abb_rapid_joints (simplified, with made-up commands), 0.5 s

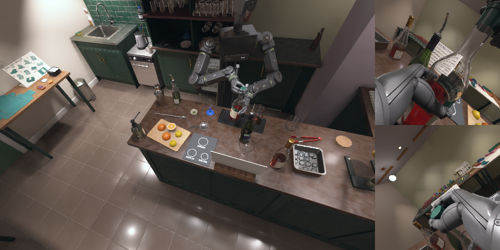R joints 51 29 -52 119 -9 -70 144, 598 -38 384, 70 71 -9, 71 -70 2, 9, tips 13 25 103, 20 47 104, 5 46 103, -9 35 52, -18 33 48. L joints 35 20 -51 100 7 -36 117, 586 -66 214, 28 -93 -25, -95 -31 7, 71, tips 11 3 104, 17 -85 105, 3 -75 106, -11 -76 103, -23 -79 90. Torso joints 923. Base. Camera 1430 -316 1141, -61 -8 -79, 0 99 -10
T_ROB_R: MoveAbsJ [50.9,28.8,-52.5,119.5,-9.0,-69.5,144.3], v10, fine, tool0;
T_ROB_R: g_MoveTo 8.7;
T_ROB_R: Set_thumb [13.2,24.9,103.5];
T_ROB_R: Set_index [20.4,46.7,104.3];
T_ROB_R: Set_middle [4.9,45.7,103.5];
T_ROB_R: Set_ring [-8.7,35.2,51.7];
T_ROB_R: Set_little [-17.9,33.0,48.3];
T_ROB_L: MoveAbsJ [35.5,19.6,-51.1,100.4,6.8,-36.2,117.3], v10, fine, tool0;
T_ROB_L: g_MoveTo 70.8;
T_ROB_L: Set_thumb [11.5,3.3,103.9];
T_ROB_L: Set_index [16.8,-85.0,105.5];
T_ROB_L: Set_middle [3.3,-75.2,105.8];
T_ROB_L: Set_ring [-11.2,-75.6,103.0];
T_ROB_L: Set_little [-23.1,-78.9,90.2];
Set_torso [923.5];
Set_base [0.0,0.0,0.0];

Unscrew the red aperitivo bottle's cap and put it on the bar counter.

T_ROB_R: MoveAbsJ [50.7,28.6,-52.5,119.5,-9.5,-69.4,144.7], v10, fine, tool0;
T_ROB_R: g_MoveTo 0.0;
T_ROB_R: Set_thumb [21.3,73.1,65.9];
T_ROB_R: Set_index [14.2,20.0,88.4];
T_ROB_R: Set_middle [3.3,24.6,87.7];
T_ROB_R: Set_ring [-8.7,36.2,49.8];
T_ROB_R: Set_little [-17.5,33.2,44.8];
T_ROB_L: MoveAbsJ [35.6,19.7,-51.1,100.7,6.6,-36.7,117.2], v10, fine, tool0;
T_ROB_L: g_MoveTo 56.0;
T_ROB_L: Set_thumb [16.7,-53.7,94.0];
T_ROB_L: Set_index [16.4,-50.1,106.5];
T_ROB_L: Set_middle [4.0,-55.1,101.9];
T_ROB_L: Set_ring [-10.5,-65.2,102.8];
T_ROB_L: Set_little [-23.0,-78.9,90.2];
Set_base [0.0,0.1,0.0];
